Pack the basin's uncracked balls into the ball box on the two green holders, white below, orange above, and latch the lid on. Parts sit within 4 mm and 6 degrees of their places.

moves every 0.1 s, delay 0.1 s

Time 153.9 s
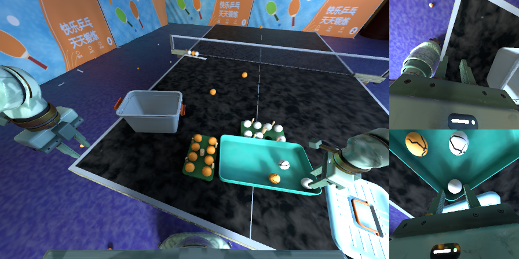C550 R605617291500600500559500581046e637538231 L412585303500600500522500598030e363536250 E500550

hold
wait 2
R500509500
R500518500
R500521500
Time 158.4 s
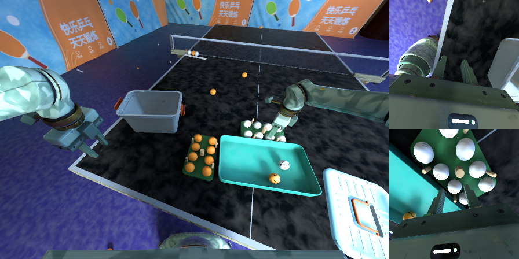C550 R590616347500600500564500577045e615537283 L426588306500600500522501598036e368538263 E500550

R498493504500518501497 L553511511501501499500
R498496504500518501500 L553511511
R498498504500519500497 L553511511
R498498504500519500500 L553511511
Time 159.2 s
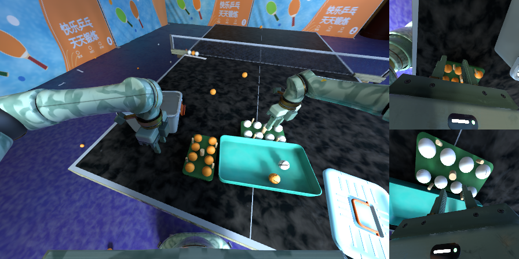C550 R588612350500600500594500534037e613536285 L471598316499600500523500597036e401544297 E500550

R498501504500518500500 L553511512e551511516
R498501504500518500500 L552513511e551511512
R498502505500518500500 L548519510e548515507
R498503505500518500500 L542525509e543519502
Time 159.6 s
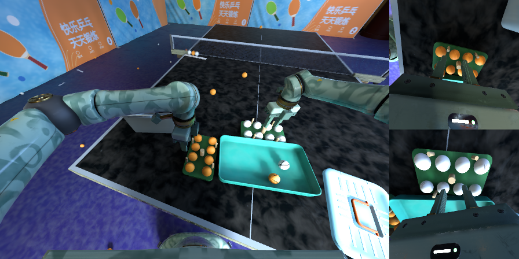C550 R588613352500600500600500506037e611538287 L493604321499600500523501597036e423549305 E500550

R497505506500516500500 L529526507
R497506506500514500500 L516522504
R498504504500508500500 L505514502
R499502501 L501505501
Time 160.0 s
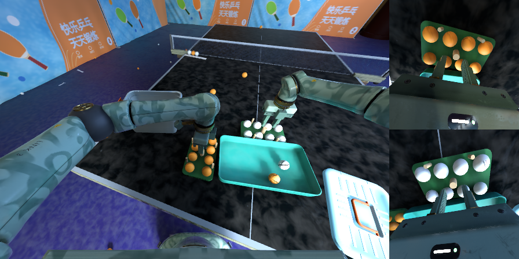C550 R586615355500600499598500482037e609540289 L507614323500600500523500597036e437556304 E500550

hold
R500500500501500500500 L500500500
R500500500
hold
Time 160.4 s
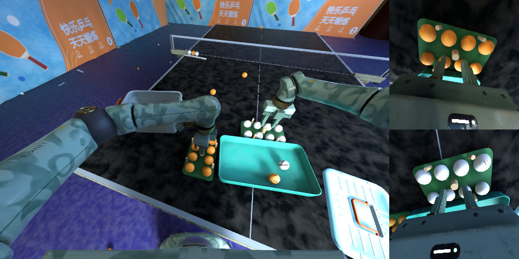C550 R586616356500600500598500479037e608540290 L507616324500600500523500597036e437557304 E500550

hold
R500504500 L499505501
R500509501 L498510503
R500512501 L499512502
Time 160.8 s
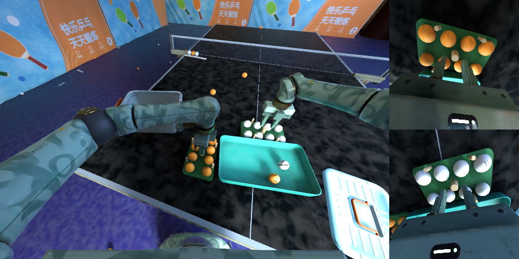C550 R586617356500600500598500479037e608541290 L507617324500600500523500597036e437558304 E500550

R500511500 L500511501
R500507499 L500507500
R500502500
hold
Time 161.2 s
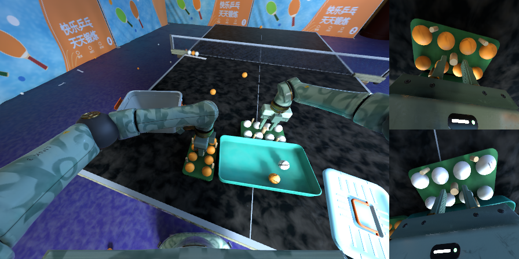C550 R586621356500600500598500479037e607543290 L507621325500600500523500597036e437560303 E500550

L500500499
R500499499500500500463 L500500499500500500464
hold
hold
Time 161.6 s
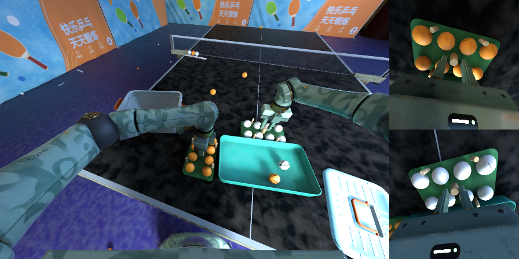C550 R586621356500600500598500480019e607543290 L507621325500600500523500597020e437561303 E500550

hold
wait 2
R500488502 L497490500
R501476505 L495478500
R500460504 L495463500
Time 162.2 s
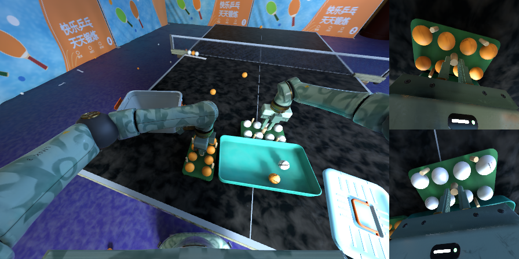C550 R586620356500600500598500480019e607542290 L506620325500600500523500597019e437560303 E500550

R499449500 L497452500
R495444493 L499445500
R489448485 L500444499
R481456474 L500445499
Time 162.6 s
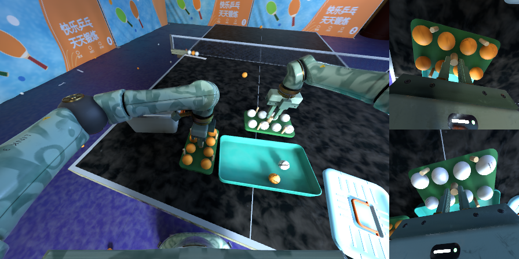C550 R586600357500600500598500480019e609532289 L505602325500600500523500597019e434547306 E500550

R476464465 L497447499
R472469460 L485456498
R472473459 L470468497e473482497
R476479467 L456484497
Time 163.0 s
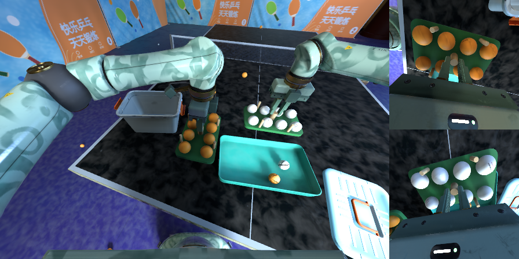C550 R576584344500600501598500479019e615524282 L502581325500600500523500597019e432532307 E500550

R483485476 L448495497
R491491487 L446500496
R496496494 L446501496500500501500
L446501496
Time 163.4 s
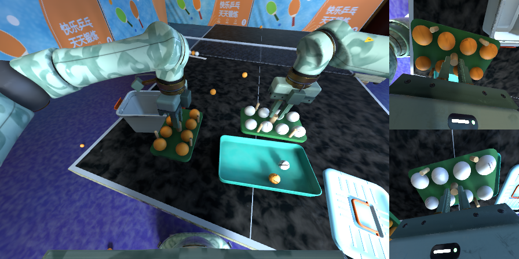C550 R570578333500600500598500479019e618521279 L482576324501600500523499597019e413530303 E500550

R499499499 L445501496
L445501496
L445501496e460508471
L446500496
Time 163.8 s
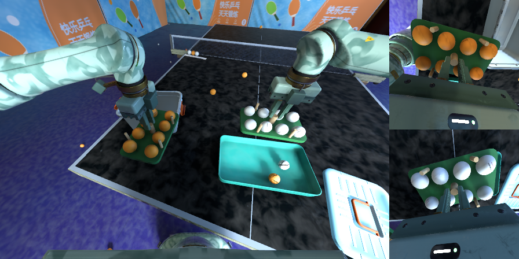C550 R569578333500600500598500479019e618521279 L459577322500600500523499597019e393532293 E500550

L449501496
L459501496
L471500497
L484499499
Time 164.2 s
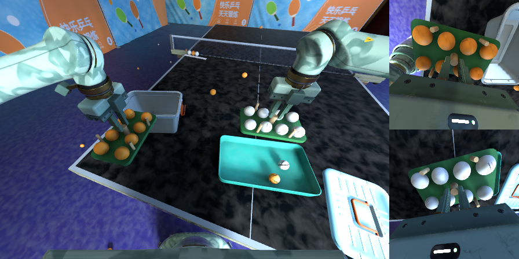C550 R569578333500600500598500480019e618522279 L439578321500600500523500597019e379535280 E500550

hold
hold
L499499499
L499499499
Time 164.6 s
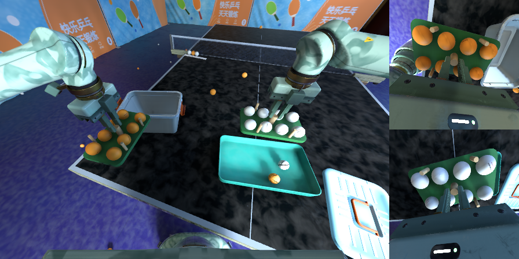C550 R569578333500600500598500479019e618521279 L434578321500600500523500597019e377535278 E500550

hold
hold
hold
hold
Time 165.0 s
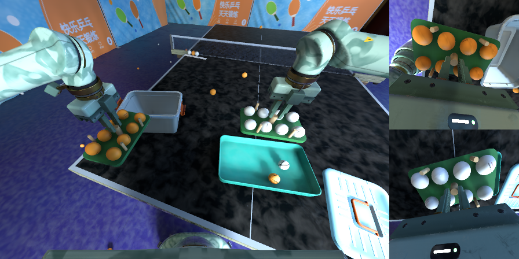C550 R569578333500600500598500480019e618521279 L434578321500600500523500597019e377535277 E500550

hold
hold
hold
hold
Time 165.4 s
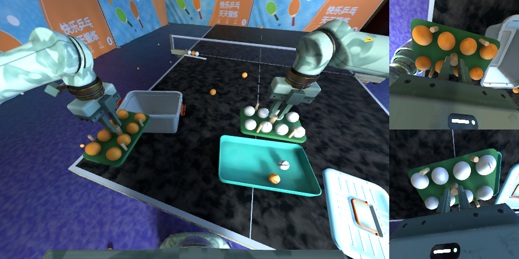C550 R569578333500600500598500480019e618521279 L434578321500600500523500597019e377535278 E500550

hold
hold
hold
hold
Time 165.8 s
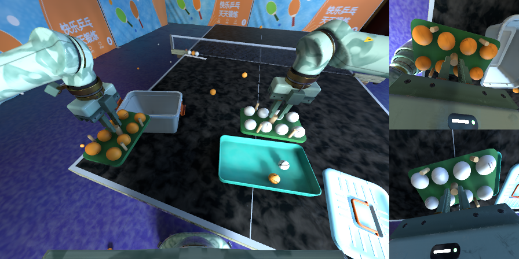C550 R569578333500600500598500480019e618521279 L434578321500600500523500597019e377535278 E500550

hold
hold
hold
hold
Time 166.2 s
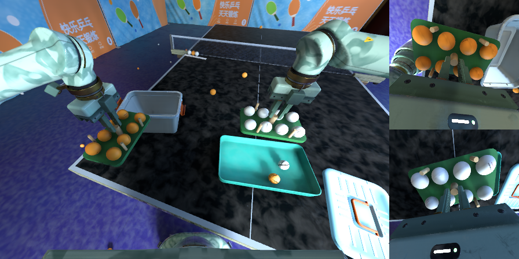C550 R569578333500600500598500480019e618521279 L434578321500600500523500597019e377535278 E500550

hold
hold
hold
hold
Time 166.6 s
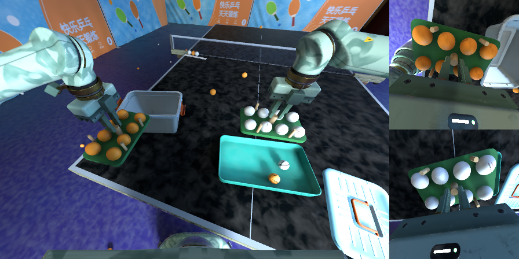C550 R569578333500600500598500479019e618521279 L434578321500600500523500597019e377535278 E500550

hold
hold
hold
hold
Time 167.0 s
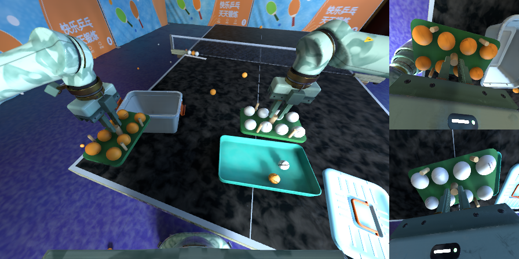C550 R569578333500600500598500479019e618521279 L434578321500600500523500597019e377535278 E500550

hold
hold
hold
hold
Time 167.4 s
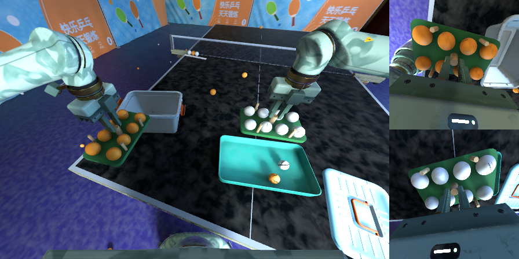C550 R569578333500600500598500479019e618521279 L434578321500600500523500597019e377535278 E500550

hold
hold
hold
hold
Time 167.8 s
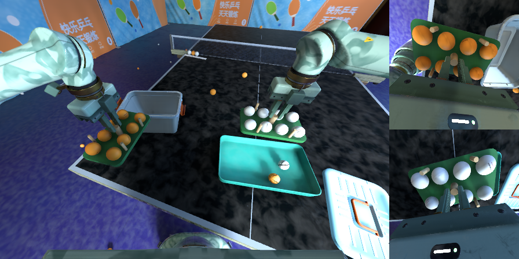C550 R569578333500600500598500480019e618521279 L434578321500600500523500597019e377535278 E500550

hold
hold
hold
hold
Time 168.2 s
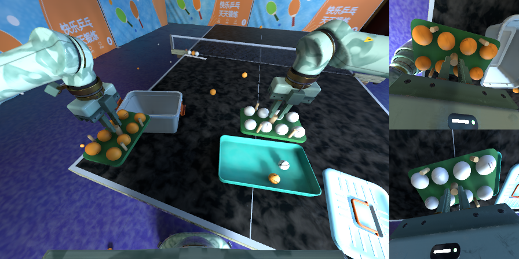C550 R569578333500600500598500480019e618521279 L434578321500600500523500597019e377535278 E500550

B502504499
B506511498
B511520497
B515527496
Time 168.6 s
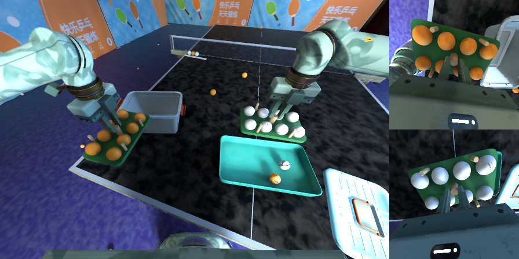C550 R569578333500600500598500479019e617522280 L434577321500600500523500597019e376535278 E500550

B518532495
B521536495
B522540494
B523541494
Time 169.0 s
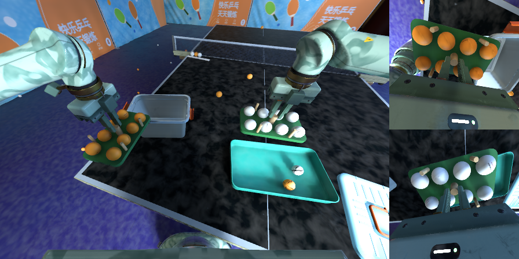C550 R569578333500600500598500480019e617522279 L434578321500600500523500597019e376535278 E500550

B523541494
B522539494
B519535494
B516529495
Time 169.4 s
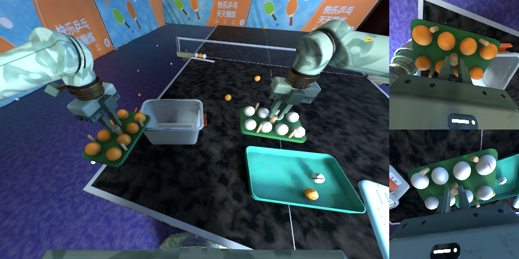C550 R569578333500600500598500479019e618521279 L434578321500600500523500597019e377535277 E500550

B513523497
B509516498
B505508499
hold
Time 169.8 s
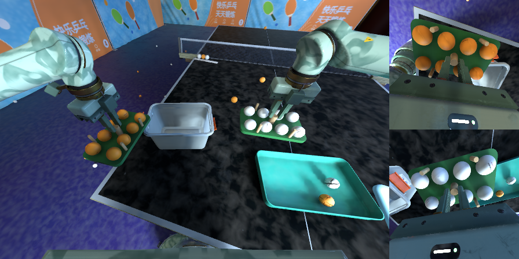C550 R569578333500600500598500479019e618521279 L434578321500600500523500597019e377535277 E500550

hold
hold
hold
hold
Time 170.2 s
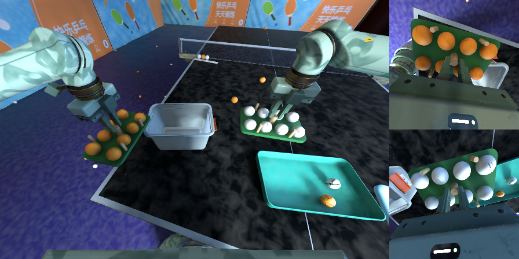C550 R569578333500600500598500479019e618521279 L434578321500600500523500597019e377535278 E500550

hold
R491499501500499500500 L496498497500506500500
R479499503 L491499495500513500500
R465499506500498500500 L487500494500516500500
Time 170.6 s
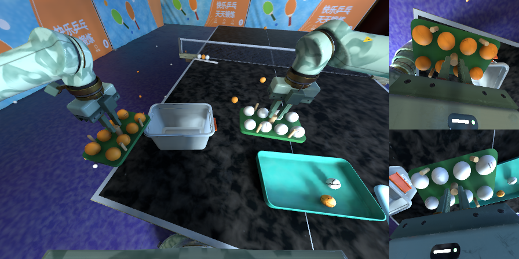C550 R568578333500600500598500480019e617521280 L433578320500600500526500597019e376535277 E500550

R456499509500496500500 L487500493500517500500
R451499510500496500500 L488499493500518500500
R449499509501496500500 L488499493500518500500
R448499509501496501500 L488499493500518500500
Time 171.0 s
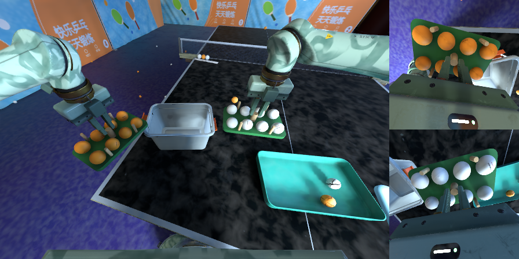C550 R551578337501600499599499484019e606521290 L428578318500600500550500587019e373537272 E500550

R448499509500496501500 L488499493500518500500
R449500510500496500500 L488499493500518500500
R449499510501496500500 L488499494500518500500
R449499510501496501500 L488499493500518500500
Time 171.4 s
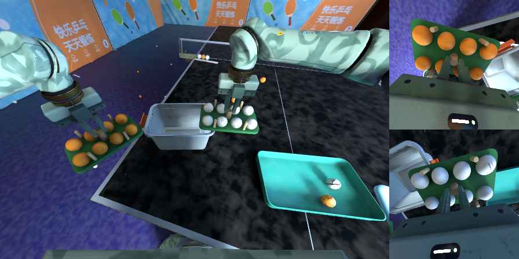C550 R528578341501600499600499490019e588521300 L423578315500600500571500570019e370538267 E500550

R449499510500496501500 L489498493500518500500
R449499510500496500500 L489499493500518501500
R449499509501496500500 L488499494500518501500
R450500509501497500500 L487499494500517500500
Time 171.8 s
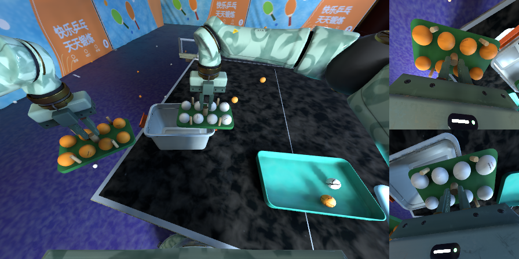C550 R506578346500600499600500496019e566521306 L418578313500600500588500548019e368539263 E500550

R453499509501497500500 L488498493500517499500
R463499508501497500500 L488499493500518500500
R475499505 L488499493500518500500
R488500503501499501500 L489499493500517500500
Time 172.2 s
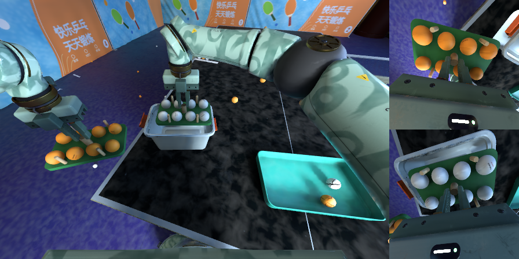C550 R487579349501600500600499501019e544523305 L413578310500600500597500523019e366539257 E500550

R496501502 L491498494500514500500
R499502501 L495499496500508501500
L498499499
R501500499 L500499500500501500500
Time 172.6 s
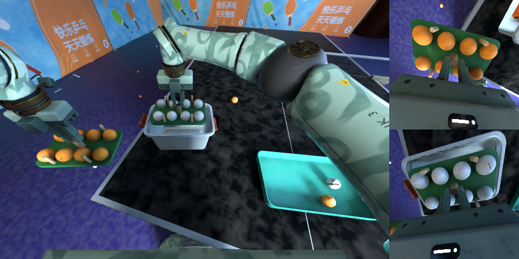C550 R483580350500600500600500502019e539524304 L409578308500600500600500503019e364539253 E500550

hold
hold
L500499499
hold
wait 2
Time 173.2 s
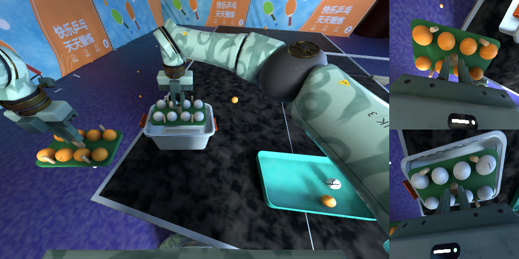C550 R483580350500600500600500502019e539524304 L409578308500600500600500502019e364539253 E500550

hold
hold
L501498499
hold
L501499499
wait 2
R501508499
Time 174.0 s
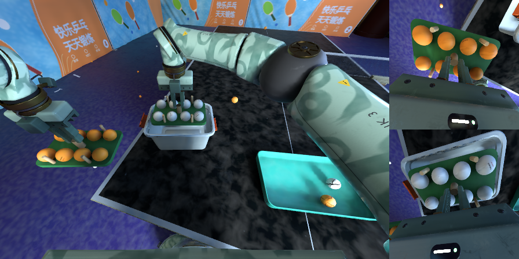C550 R483580350500600500600500502019e539524304 L409578308500600500600500502019e364539253 E500550

R501518498
R501529498500499500500
R501537498
R501541499
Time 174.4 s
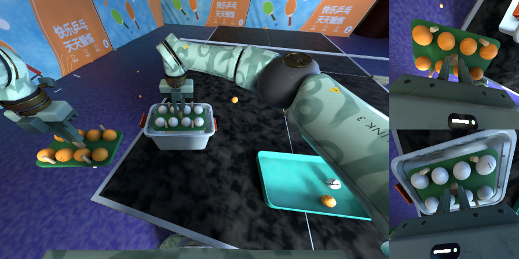C550 R483590350500600500600500503019e540528305 L409578308500600500600500502019e364539253 E500550

R500542499
R500543499500500500500
R501542499
R501534500
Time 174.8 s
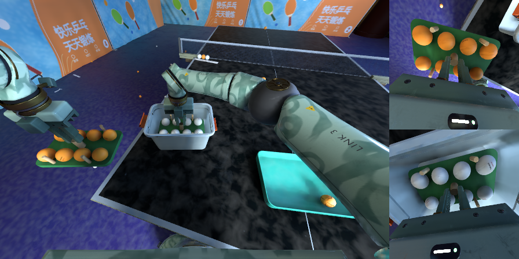C550 R484609350500600500600500503019e539539304 L409578308500600500600500502019e364539253 E500550

R500525500
R500517499
R500512499
R501506500
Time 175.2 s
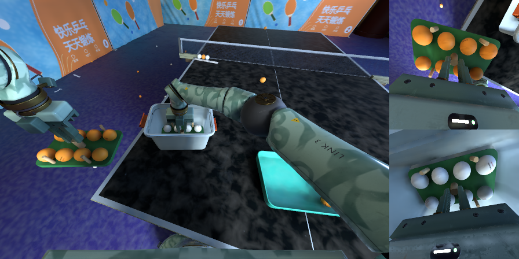C550 R484619350500600500600500503019e536547303 L409578308500600500600500502019e364539253 E500550

R501503499
hold
R500501499
R500501500
hold
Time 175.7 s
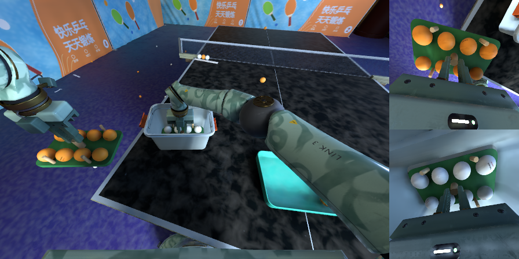C550 R484621350500600500600500503019e536548303 L409578308500600500600500502019e364539253 E500550

hold
R500501500500500500513
hold
hold
hold
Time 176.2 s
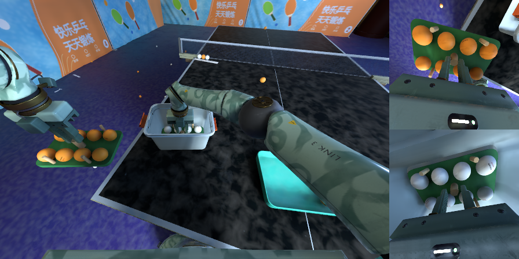C550 R484621350500600500600500503032e535549302 L409578308500600500600500502019e364539253 E500550

R500493499
R500483499
R500470500
R500457499
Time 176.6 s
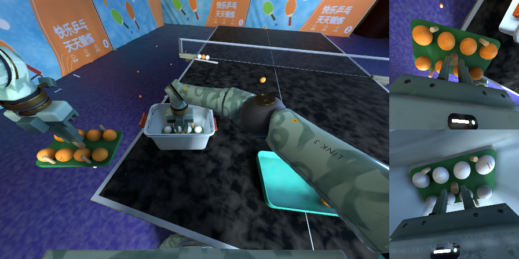C550 R484618350500600500600500503032e537546303 L409578308500600500600500502019e364539253 E500550

R500448499
R500445499
R502445499
R506446497
